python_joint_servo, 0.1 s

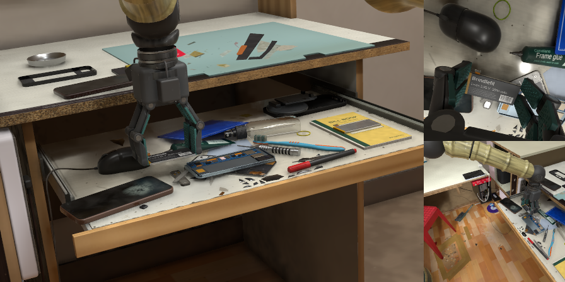R joints 106 27 -52 56 50 -65 -23, 705 -880 661, 0 1 -100, -71 -71 -1, 81. Torso joints 426. Camera 227 70 1035, 36 -87 -33, -93 -36 -8
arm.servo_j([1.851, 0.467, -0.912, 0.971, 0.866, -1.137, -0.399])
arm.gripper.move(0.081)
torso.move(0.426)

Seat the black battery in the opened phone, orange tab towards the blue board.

arm.servo_j([1.871, 0.474, -0.916, 1.009, 0.856, -1.121, -0.428])
arm.gripper.move(0.076)
